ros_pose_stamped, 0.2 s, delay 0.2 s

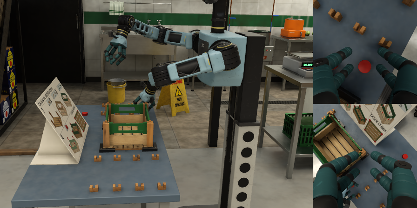R 543 -152 339, 32 38 -87, 77 -64 0, 20, tips 19 -18 131, 19 18 131, -19 18 131, -19 -18 131. L 386 -223 63, 26 -46 -85, -87 -50 0, 45, tips 19 30 131, 19 -30 131, -19 -31 131, -19 31 131. Base. Camera 513 1590 665, -11 -95 -30, -99 11 2
right_pose: {position: {x: 0.5430, y: -0.1519, z: 0.3393}, orientation: {x: -0.875, y: -0.409, z: -0.235, w: 0.109}}
right_gripper: {position: 0.0203}
right_thumb: {thumb_x: 0.0185, thumb_y: -0.0184, thumb_z: 0.1308}
right_index: {index_x: 0.0186, index_y: 0.0181, index_z: 0.1311}
right_middle: {middle_x: -0.0186, middle_y: 0.0184, middle_z: 0.1310}
right_ring: {ring_x: -0.0186, ring_y: -0.0183, ring_z: 0.1311}
left_pose: {position: {x: 0.3857, y: -0.2232, z: 0.0631}, orientation: {x: 0.832, y: -0.481, z: 0.239, w: 0.139}}
left_gripper: {position: 0.0447}
left_thumb: {thumb_x: 0.0188, thumb_y: 0.0304, thumb_z: 0.1310}
left_index: {index_x: 0.0186, index_y: -0.0305, index_z: 0.1309}
left_middle: {middle_x: -0.0186, middle_y: -0.0307, middle_z: 0.1310}
left_ring: {ring_x: -0.0186, ring_y: 0.0307, ring_z: 0.1311}
base: {forward: 0.0000, left: 0.0000, turn_left: 0.000}

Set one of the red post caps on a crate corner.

right_pose: {position: {x: 0.5430, y: -0.1520, z: 0.3393}, orientation: {x: -0.875, y: -0.409, z: -0.235, w: 0.108}}
right_gripper: {position: 0.0206}
right_thumb: {thumb_x: 0.0185, thumb_y: -0.0178, thumb_z: 0.1309}
right_index: {index_x: 0.0186, index_y: 0.0177, index_z: 0.1308}
right_middle: {middle_x: -0.0186, middle_y: 0.0185, middle_z: 0.1310}
right_ring: {ring_x: -0.0186, ring_y: -0.0179, ring_z: 0.1312}
left_pose: {position: {x: 0.3852, y: -0.2226, z: 0.0465}, orientation: {x: 0.832, y: -0.481, z: 0.238, w: 0.140}}
left_gripper: {position: 0.0449}
left_thumb: {thumb_x: 0.0188, thumb_y: 0.0309, thumb_z: 0.1309}
left_index: {index_x: 0.0186, index_y: -0.0303, index_z: 0.1307}
left_middle: {middle_x: -0.0186, middle_y: -0.0307, middle_z: 0.1309}
left_ring: {ring_x: -0.0186, ring_y: 0.0304, ring_z: 0.1310}
base: {forward: -0.0001, left: 0.0000, turn_left: 0.000}
